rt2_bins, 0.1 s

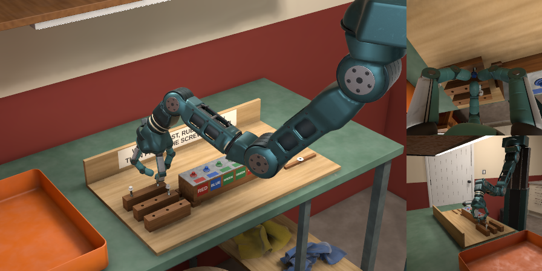R 613 -18 77, -1 0 -100, -95 -30 1, 15, tips 0 -16 136, 14 8 136, -14 8 136. Base. Camera -156 1149 987, 41 -77 -49, -88 -47 -1

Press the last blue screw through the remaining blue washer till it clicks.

0 128 128 128 128 128 128 243 128 128 128 128 128 128 128 128 128 128 128 128
